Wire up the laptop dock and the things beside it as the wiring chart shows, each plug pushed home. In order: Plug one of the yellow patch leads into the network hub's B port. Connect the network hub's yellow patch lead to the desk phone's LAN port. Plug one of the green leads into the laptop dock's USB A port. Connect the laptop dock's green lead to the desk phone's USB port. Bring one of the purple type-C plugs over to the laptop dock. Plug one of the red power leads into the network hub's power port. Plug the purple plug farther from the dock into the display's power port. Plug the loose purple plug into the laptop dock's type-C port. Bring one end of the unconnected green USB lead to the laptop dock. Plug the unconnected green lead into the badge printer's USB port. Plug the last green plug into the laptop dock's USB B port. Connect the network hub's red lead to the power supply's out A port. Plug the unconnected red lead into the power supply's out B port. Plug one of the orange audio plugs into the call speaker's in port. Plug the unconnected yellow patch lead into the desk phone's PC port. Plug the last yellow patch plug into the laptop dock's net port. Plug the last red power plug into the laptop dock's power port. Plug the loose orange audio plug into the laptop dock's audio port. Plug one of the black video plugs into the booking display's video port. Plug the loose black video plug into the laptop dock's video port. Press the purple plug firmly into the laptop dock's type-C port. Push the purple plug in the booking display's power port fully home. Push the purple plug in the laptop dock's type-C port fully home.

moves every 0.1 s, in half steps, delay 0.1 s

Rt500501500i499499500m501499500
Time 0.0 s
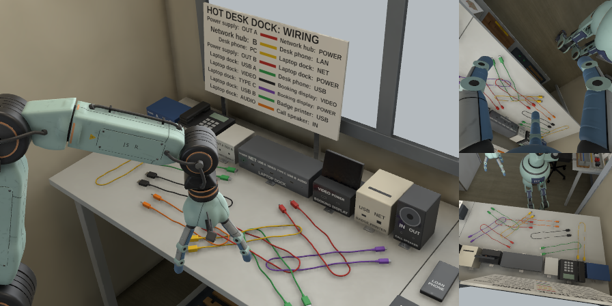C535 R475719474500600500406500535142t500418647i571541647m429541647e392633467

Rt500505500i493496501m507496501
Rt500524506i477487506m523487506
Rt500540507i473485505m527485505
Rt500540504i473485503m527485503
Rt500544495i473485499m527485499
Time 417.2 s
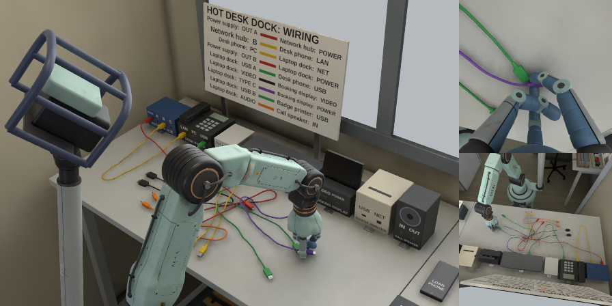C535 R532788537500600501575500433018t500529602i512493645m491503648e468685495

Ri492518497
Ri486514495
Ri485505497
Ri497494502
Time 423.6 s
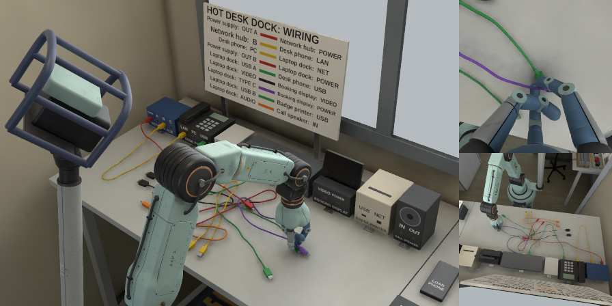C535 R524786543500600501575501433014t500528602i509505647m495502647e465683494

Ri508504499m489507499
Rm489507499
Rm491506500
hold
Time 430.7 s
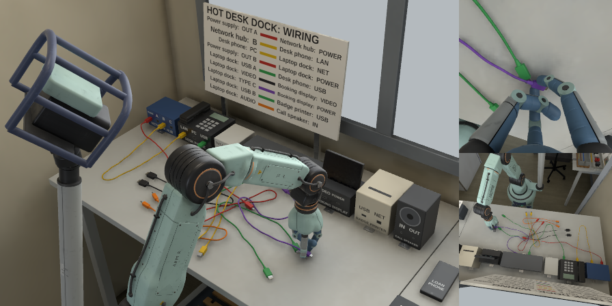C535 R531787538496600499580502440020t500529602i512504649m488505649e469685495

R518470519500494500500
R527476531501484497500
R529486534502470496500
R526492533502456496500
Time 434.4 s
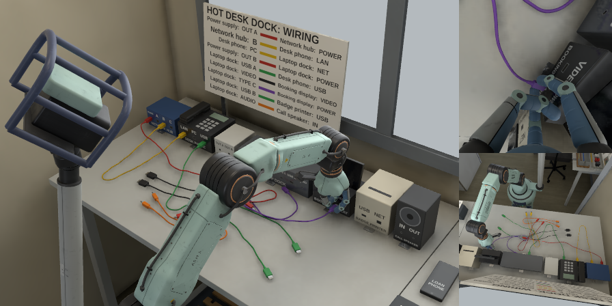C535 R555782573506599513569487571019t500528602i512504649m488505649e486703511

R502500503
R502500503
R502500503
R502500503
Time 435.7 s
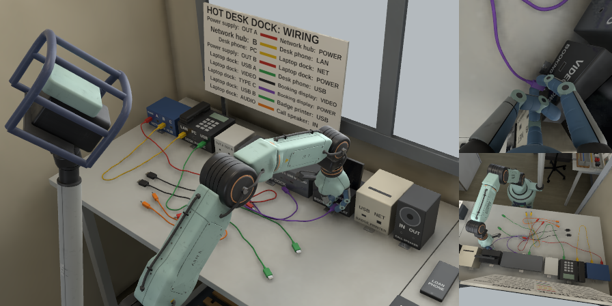C535 R556782574507599515569484570019t500529602i512504648m488504648e486703511

R501500502508500493500
R501500502506500494500
R501500502505500497500
R502500503503500498500
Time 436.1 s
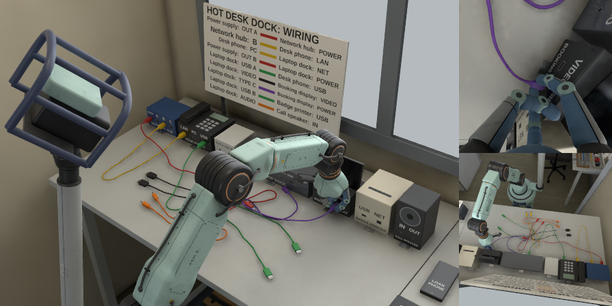C535 R556782574512597519568478570019t500528602i512503648m488503648e483700509

hold
hold
hold
R503500501502496499500
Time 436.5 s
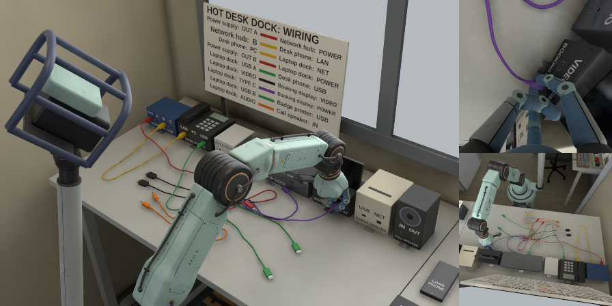C535 R556782574512597520568477569019t500528602i512503648m488503648e483700509

R504500500502492499500
R505500501500490500500
R505500501500492500500
R504500502500500500500
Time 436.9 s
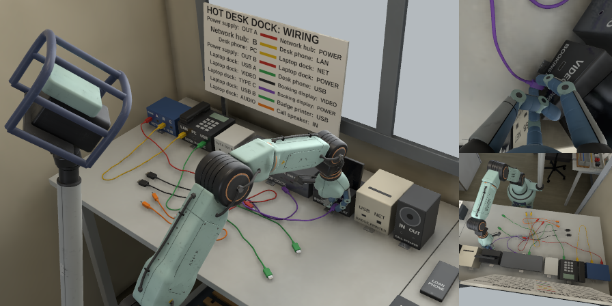C535 R557782574511597521564477573019t500529602i512502648m489502648e484700509

R500500504500506500500
R499500505502508499500
R500500504502510499500
R500500504500510500500
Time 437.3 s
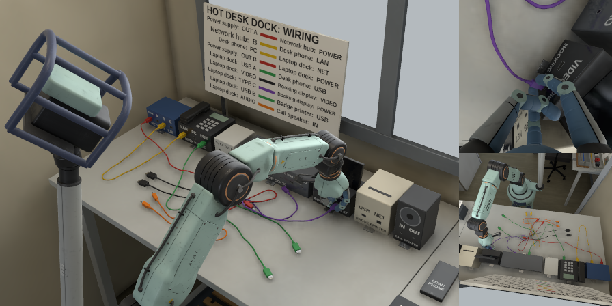C535 R556782574512597521567477570019t500528602i512502648m489502648e483700509

R500500504500508500500
R502500503500500500500
R504500502500494500500
R505502501502490499500
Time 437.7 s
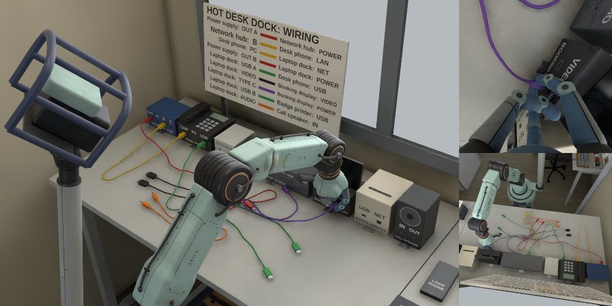C535 R556782574512597520569477568019t500529602i512502648m489502648e483700509

R505502501502488499500
R507500500500488500500
R507500500500490500500
R504500502500498500500
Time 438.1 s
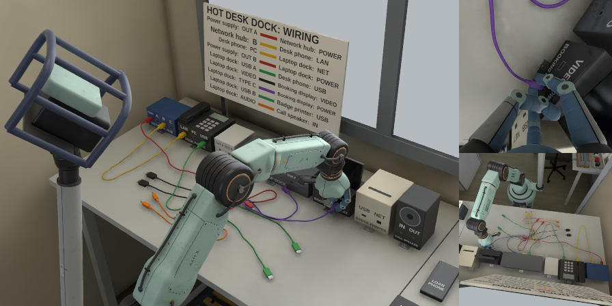C535 R557782574511597521563477574018t500528602i512502648m489501647e484700509

R500500504500506500500
R500500504502508499500
R500500504502510499500
R501500506500512500500
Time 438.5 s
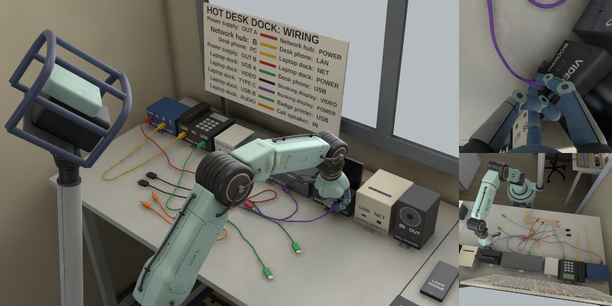C535 R557782574511597521566477572018t500528602i512502648m489501647e484700509

R501500506500510500500
R502500503499500498500
R504500502501492497500
R505500501502492499500
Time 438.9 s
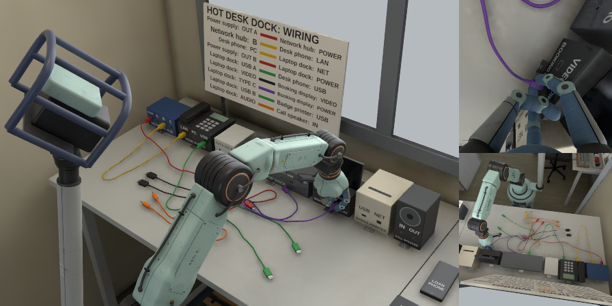C535 R557782574513597520568477570018t500529602i512501648m489501647e483700509

R504500500500492500500
R504502502500496500500
hold
R502500503500502500500
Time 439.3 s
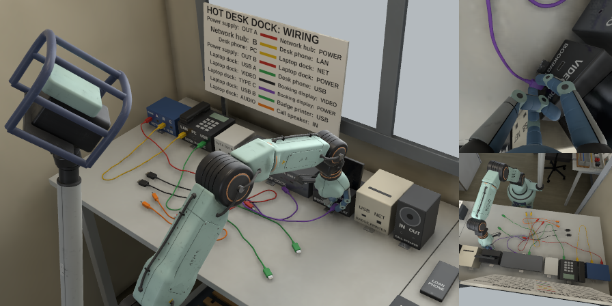C535 R557782574512597521565477572018t500528602i512501648m489501647e484700509

hold
hold
hold
R504500502502496499500
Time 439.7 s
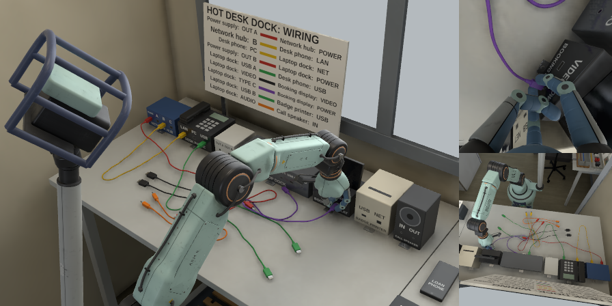C535 R557782574512597520566477572018t500529602i512501648m489501647e484700509

R505500501502492499500
R505500501500490500500
R505500501500492500500
hold
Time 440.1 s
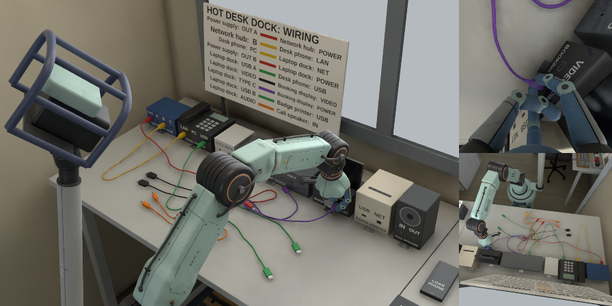C535 R557782574510597521562477575018t500528602i512501648m489501647e484700509

R505498504502502499500
R503500505502506499500
R501500506500506500500
R501500506500506500500
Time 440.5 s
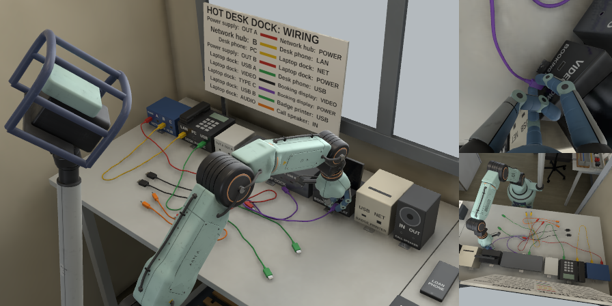C535 R557782574511597521563477574018t500528602i513501648m489500647e484700509

R503500505502506499500
R505498504502500499500
R506498503499492498500
R506500503499492498500
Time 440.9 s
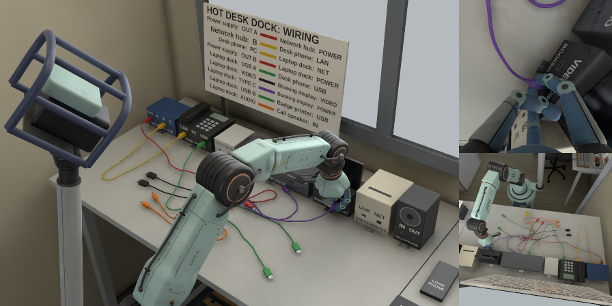C535 R557782575511597521564477574018t500529602i513501648m489500647e484700509

R505500501502494499500
R504500502
R505500504500500500500
hold
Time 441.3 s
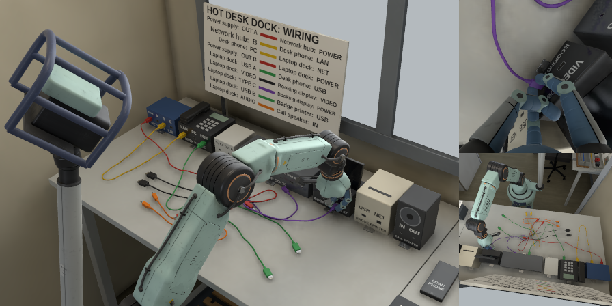C535 R557782574510597522561477576018t500528602i513501648m490500647e484701509

hold
hold
R504500502502496499500
R505500501502494499500
R506500503500492500500
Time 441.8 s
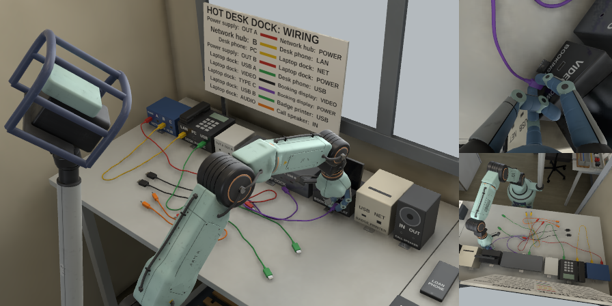C535 R557782574510597521560477577018t500529602i513500648m490499647e485701509

R506500503500492500500
R505502504502500499500
R503502505502508499500
R501500506500512500500
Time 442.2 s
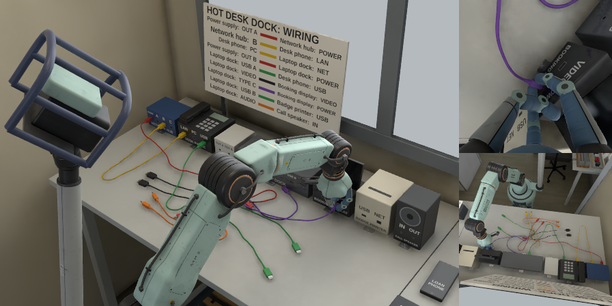C535 R558782574509597522557477579018t500528602i513500648m490499647e485701509

R501500506500512500500
R501500506501512497500
R501500506501512497500
R503500505500502500500
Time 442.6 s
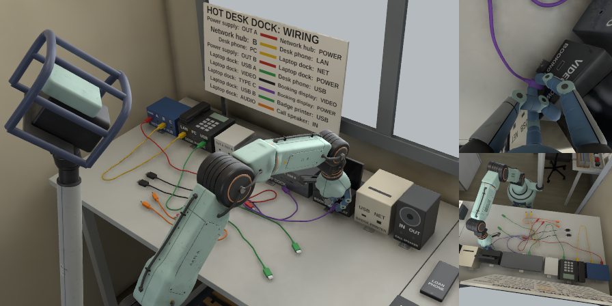C535 R557782575511597521564477573018t500529602i513500648m490499647e484701509

R506500503500492500500
R506500503502490499500
R506500503502488499500
R508500502500488500500
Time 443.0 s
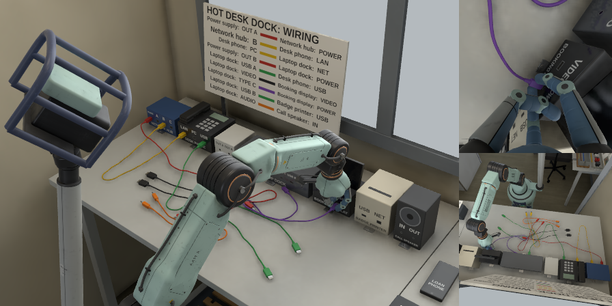C535 R557782575511597521562477575018t500529602i513500648m490499647e485701509

R508500502500490500500
R505500504502498499500
R503500505502506499500
R501500506500512500500
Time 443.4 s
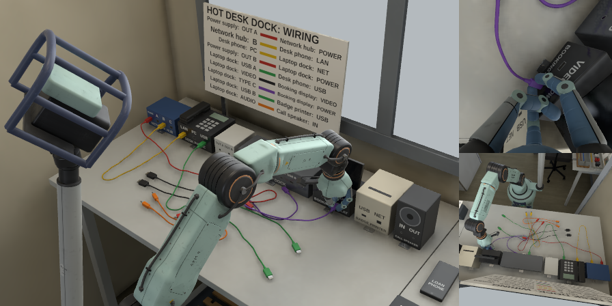C535 R558782574509597522557477579018t500528602i513500648m490499646e485701509

R501502506500514500500
R501502506502512499500
R501500506502510499500
R503500505500502500500
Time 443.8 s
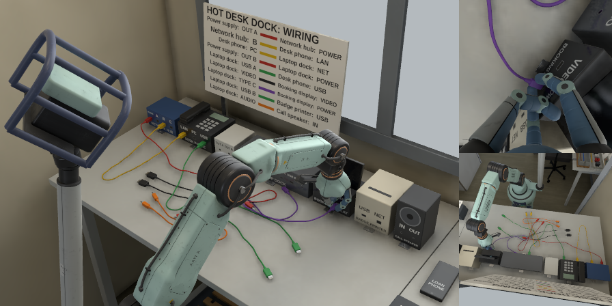C535 R557782575511597521564477573018t500529602i513500648m490499646e485701509

R506500503499492498500
R505500501501490497500
R505500501502492499500
hold
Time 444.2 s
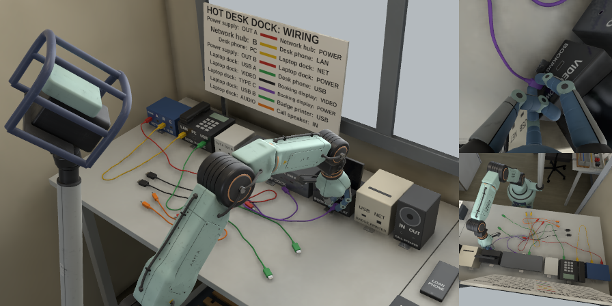C535 R557782575511597521562477575018t500528602i513500648m490499646e485701509

R505500504500500500500
hold
hold
hold
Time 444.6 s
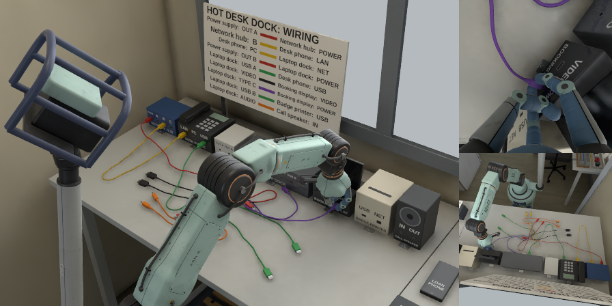C535 R557782575510597521561477576018t500529602i513500648m490499646e485701509

R505500501502496499500
R505500501502492499500
R506502503502490499500
R508502502502492499500
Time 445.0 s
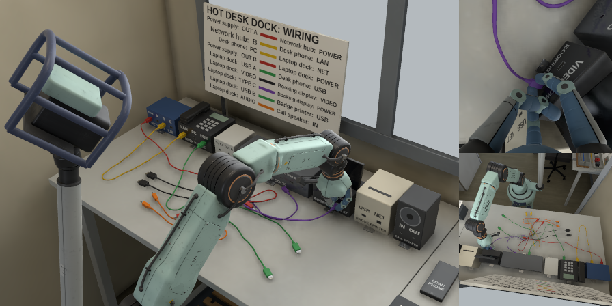C535 R558782575509597522558477578018t500529602i513500648m490499646e485701509

R505500504503500498500
R503500505502510496500
R501500506501514497500
R501500506502514499500
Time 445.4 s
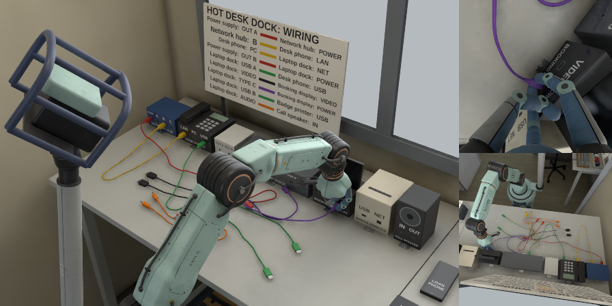C535 R558782575511597523559475576018t500528602i514500648m490498646e485701509

R501500506502514499500
R501500506502512499500
R503500505502502499500
R506502503502492499500
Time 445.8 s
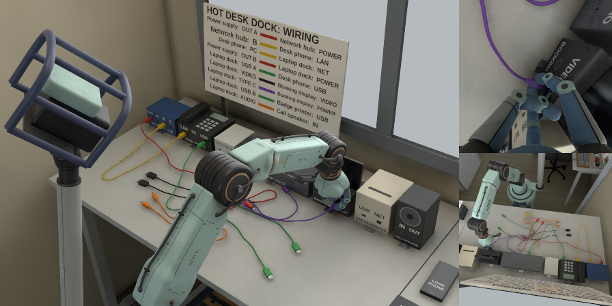C535 R557782575513597522566474571018t500529602i514500648m490498646e483700509

R508502502502488499500
R508500502502486496500
R508500502502486496500
R508500502502488499500
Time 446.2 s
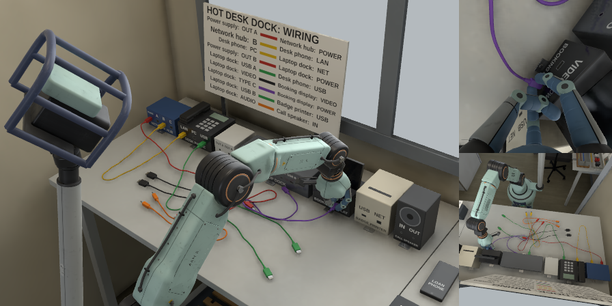C535 R558782575512596525558473577018t500528602i514499648m490498646e484700508

R506502503502498499500
R503502505502508499500
R501500506502514499500
R502500508502514499500
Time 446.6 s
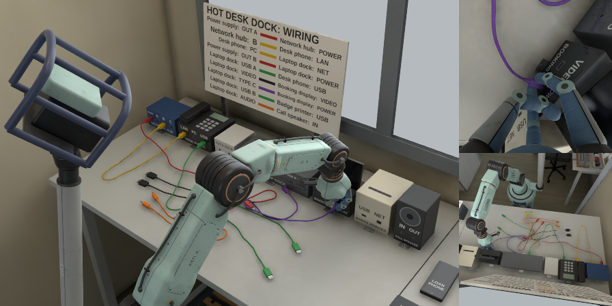C535 R558782575513596525559472576018t500529602i514499648m491498646e484700508

R501500509502514496500
R501500509502512496500
R503500505502502499500
R506500503502492499500
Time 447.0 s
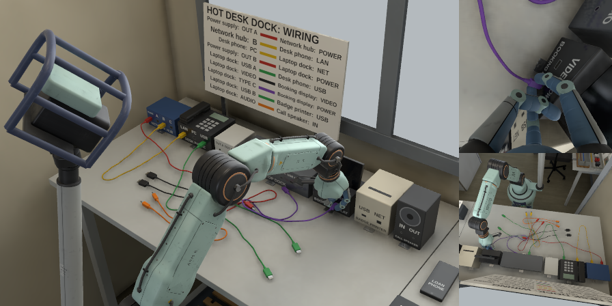C535 R557782575516596525565471571018t500529602i513499648m490498646e482698508

R508500502502488499500
R508500502502488499500
R508500502502486499500
R508500502501488497500
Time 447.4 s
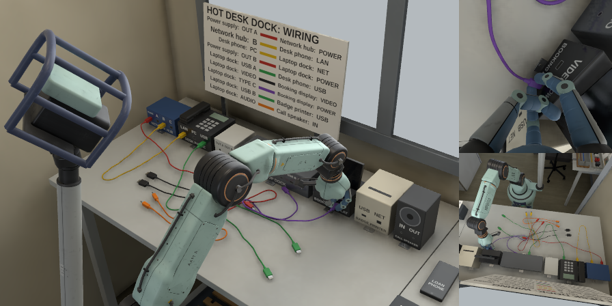C535 R558782575514595527558470576018t500528602i513499648m490498646e483699508

R505500504501498497500
R503500505502508499500
R502500508500514500500
R502500508500514500500
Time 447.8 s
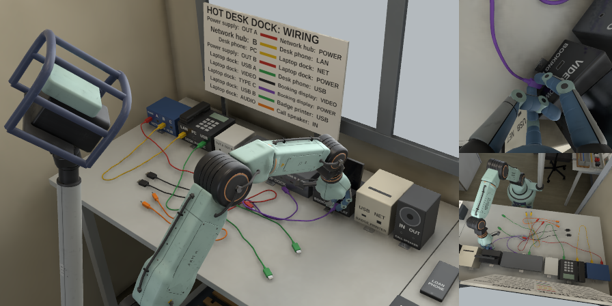C535 R558782575514595527558470576019t500529602i513499648m490498646e483699507

R502500508502514499500
R501500506502512499500
R503500505502502499500
R506500503500492500500
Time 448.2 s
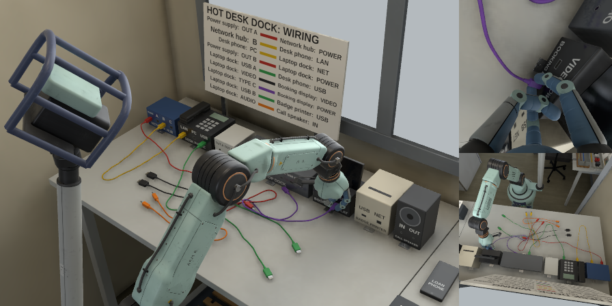C535 R557782575516595526564470570018t500528602i513499647m490498646e482698508

R506500503500488500500
R506500503502490499500
hold
R505500504499502498500
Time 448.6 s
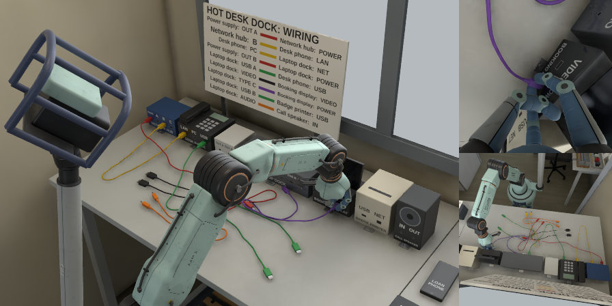C535 R558782575514595527559470575019t500529602i513499647m490498646e483699508

hold
hold
hold
R505500504502496499500
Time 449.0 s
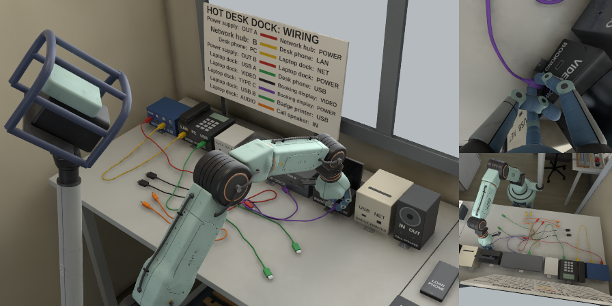C535 R558782575515595526560471574019t500529602i513499647m490498646e483699508

R506500503502492499500
R509500504502492499500
R507500505502494499500
R506500506502500499500
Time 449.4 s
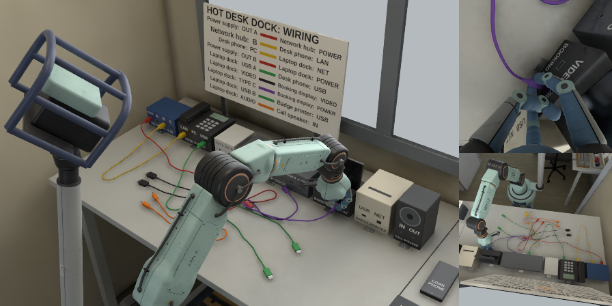C535 R558782575513595527556470577019t500528602i514498647m490498646e483699508

R504500507500508500500
R502500508500512500500
R502500508502512499500
R502500508502512499500
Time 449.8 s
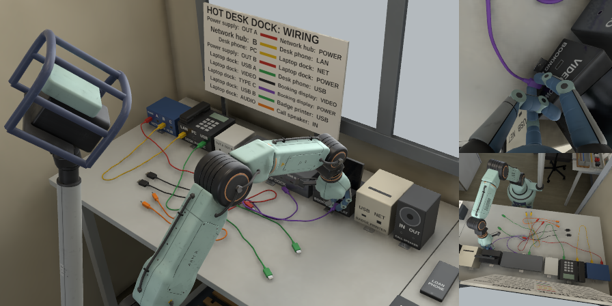C535 R558782575514595526560471574019t500529602i513498647m490497646e483699508

R502500508502512499500
R504500507501502497500
R507500505499492498500
R509500504500490500500
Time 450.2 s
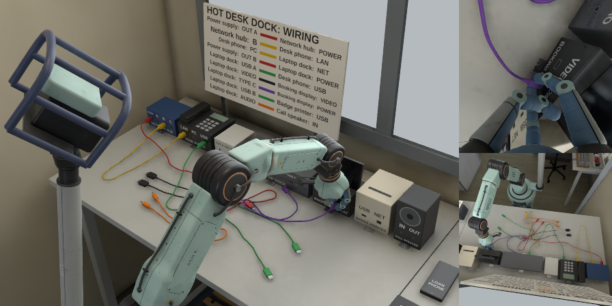C535 R558782575516595526563470572019t500528602i513498647m490497646e482698508

R509500504502490499500
R509500504502488499500
R509500504502488499500
R507500505502498499500
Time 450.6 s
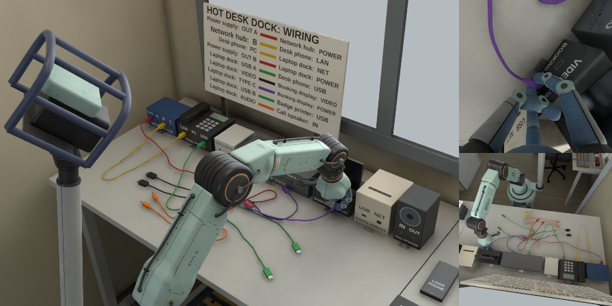C535 R558782575513595527557470577019t500529602i513497647m490497646e484699508

R504500507501508497500
R502502508499512498500i491514498m502514501
R502500508500512500500i489517497m503522501
R502500508500512500500i488516495m502522500
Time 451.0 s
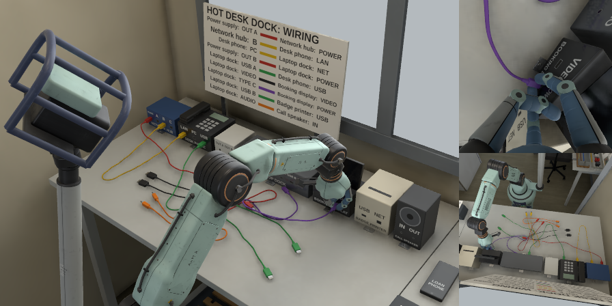C535 R558782575515595526560470574019t500529602i513503648m489500647e483699508

R505500509502510499500i485514494m504521499
R508498509502502499500i483512494m507519499
R511498507502492499500i481512495m511517499
R514498508500490500500
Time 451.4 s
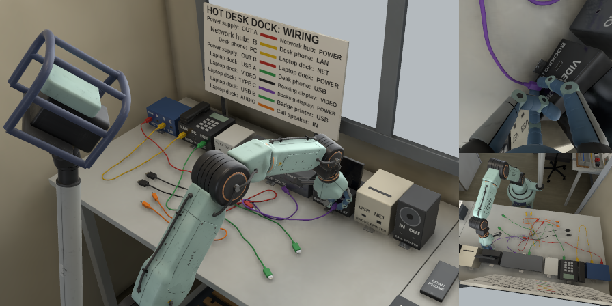C535 R557782575516595526563470572021t500528602i510506646m486505647e482698508

R514498508500490500500
R512498509502496499500
hold
R511498510499500498500
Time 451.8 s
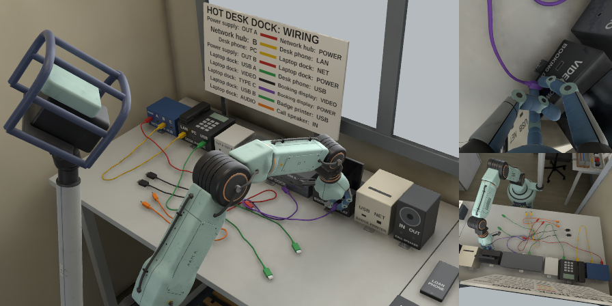C535 R557782575515595527560470574021t500529602i511508648m487505648e483698507

hold
hold
hold
R508500507
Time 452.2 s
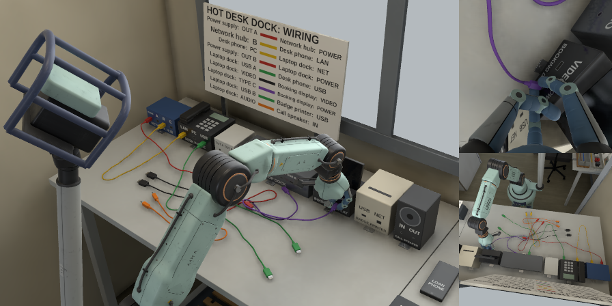C535 R557782575515595526561470574021t500528602i511508648m487505648e483698508

R506500503
R505498501
R504498500
hold
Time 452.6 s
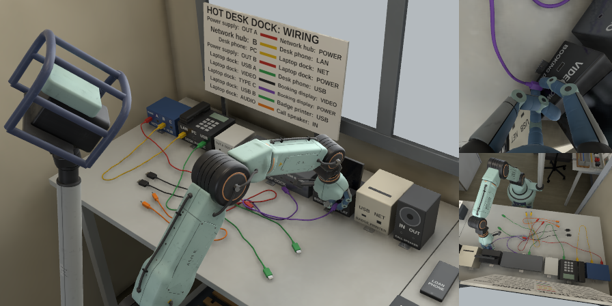C535 R557782574515595526560470574023t500528602i510511648m486509649e482698507

hold
hold
R503498501
R500498496
R500498496
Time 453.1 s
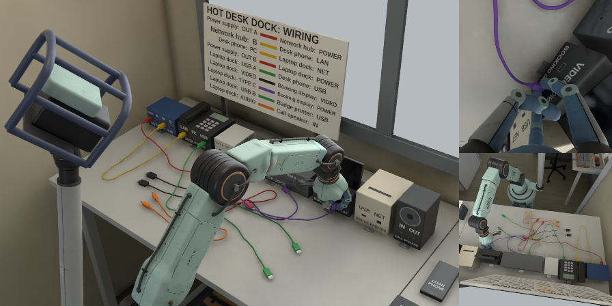C535 R556782574515595526560470574027t500529602i509514648m486513649e482697507

hold
Ri499481496m511504497
R505498501m510501497
Ri498485496m508500498
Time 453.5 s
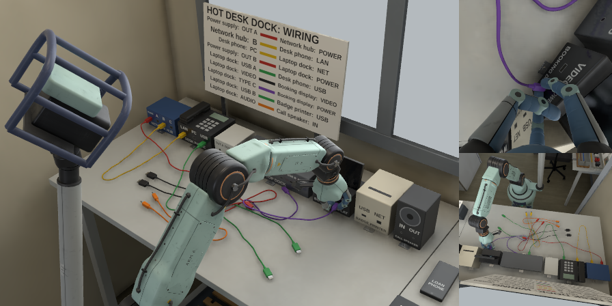C535 R556782573515595526560470574025t500528602i512508648m487515649e481696506

Ri495499498m505499498
Ri496503499m505496498
Ri507498498m492495497
Ri514501498m484494498
